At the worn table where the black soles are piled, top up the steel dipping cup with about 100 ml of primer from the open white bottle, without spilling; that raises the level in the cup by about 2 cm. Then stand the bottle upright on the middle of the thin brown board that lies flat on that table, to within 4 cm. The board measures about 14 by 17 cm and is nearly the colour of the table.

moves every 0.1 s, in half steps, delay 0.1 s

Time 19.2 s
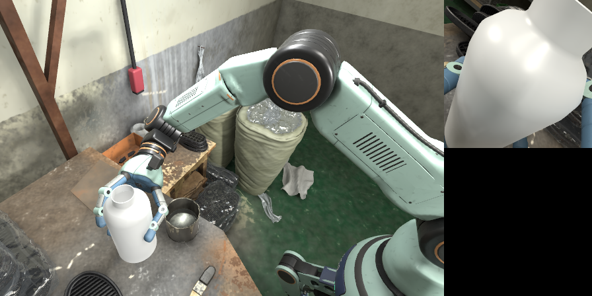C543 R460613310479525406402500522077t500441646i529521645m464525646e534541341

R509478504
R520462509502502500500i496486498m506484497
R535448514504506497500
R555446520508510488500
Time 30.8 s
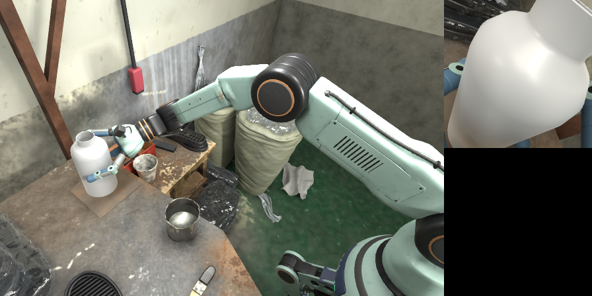C543 R424625360419529449447499585073t500443646i526522644m468527646e533556353

R500498500
hold
R498502498502500498500
R498508498
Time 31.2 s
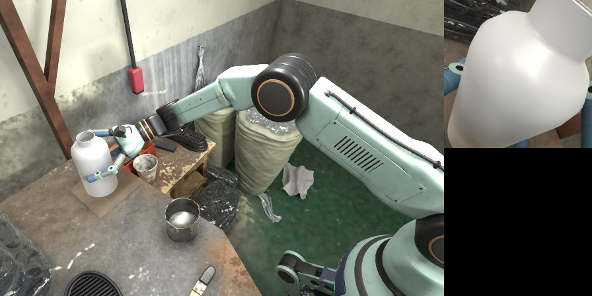C543 R424625360419529450447499585073t500443646i526522644m468527646e533556353

R498510498502500498500
R500510500
R500510500
R500512500
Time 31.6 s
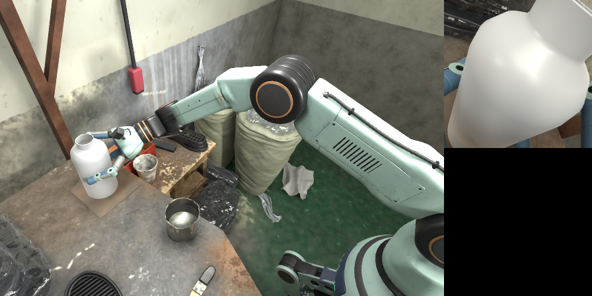C543 R423627360419531450447499585073t500443646i526522644m468527646e533557352

R500512500i490484496m512484496
R500498500
hold
hold
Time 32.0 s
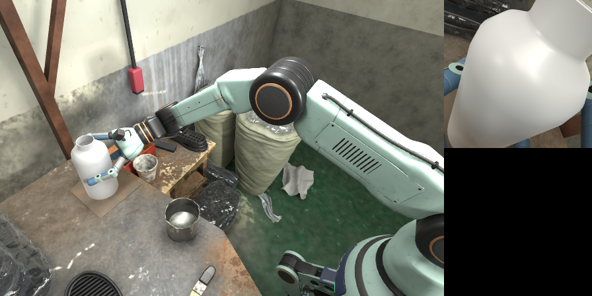C543 R423628360419531450447500585073t500443646i526521645m468527646e533557353

R502500500
hold
hold
R500500500t500515500i492491498m509491498
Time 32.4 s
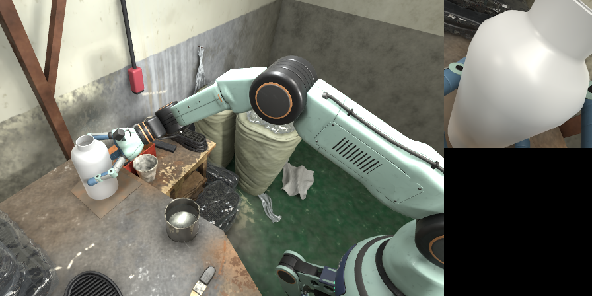C543 R423628360419531450447499585073t500443646i527521645m468527646e533557353

Rt500504500i498497499m502497499
Rt500499500i501500500m499500500
Rt500497500i503501500m497501500
Rt500496500i506502500m494502500
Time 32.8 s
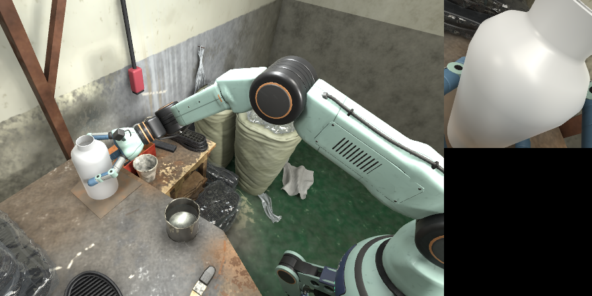C543 R423628360419531450447499585076t500440646i527523645m468528646e533557353

Rt500485500i529512501m476509500
Rt500474499i542519499m461517498
Rt500482500i543518497m467511499
Rt500495501i521508499m483504499
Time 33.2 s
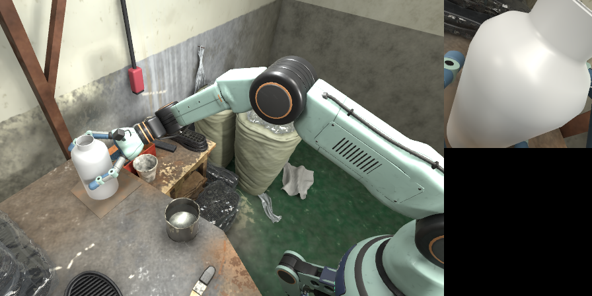C543 R423627360419531450447499585121t500423646i553534647m445538647e533557353

Rt500501501i504500501
Rm501498501
Rt500501500i497498501
R502500500
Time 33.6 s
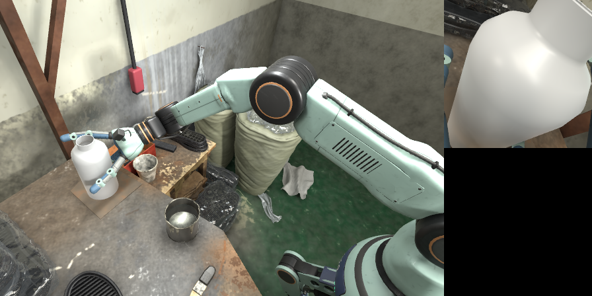C543 R423628360419531450447499585142t500416647i573542646m428542646e533557353

R505498503i499500500
R509496506
R518492511
R528486517
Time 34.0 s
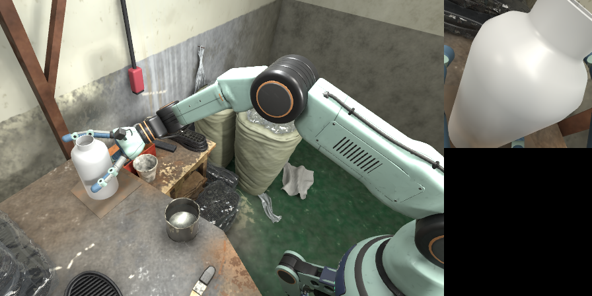C543 R424627360419531450447499585142t500418647i571541647m429541646e533556353

R537480522
R544474526
R551464531
R555454534
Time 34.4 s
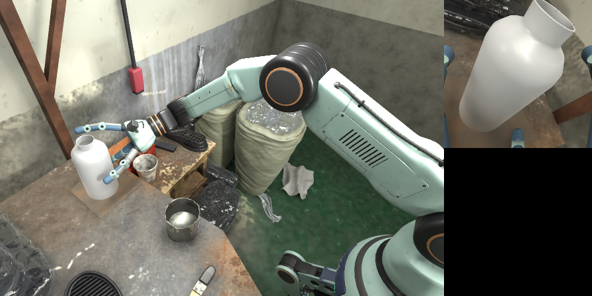C543 R432623365419531450447499585142t500418647i571541647m429541646e537550355

R560440538
R560432536
R550432529
R537442524
